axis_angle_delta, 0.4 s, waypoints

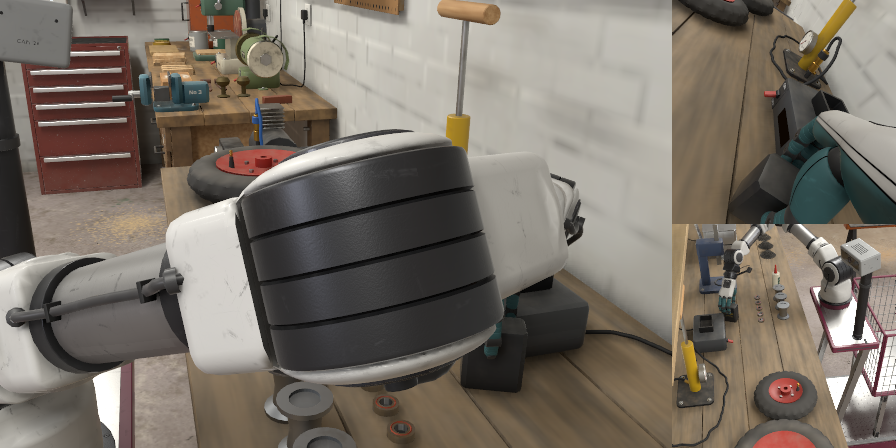R 800 -30 70, 1 0 -100, 41 91 1, 49, tips 15 15 124, 21 78 125, 4 79 125, -12 79 122. Camera 418 -673 491, 26 90 -36, 96 -27 1

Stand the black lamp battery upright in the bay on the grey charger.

position: 0.0 -0.1 -0.1; rotation: -0.62 0.67 -0.40 0.5; gripper: 3.8; thumb: 0.0 0.5 0.0; index: 0.0 -0.3 0.0; middle: 0.0 -0.6 0.0; ring: 0.0 -0.8 0.0
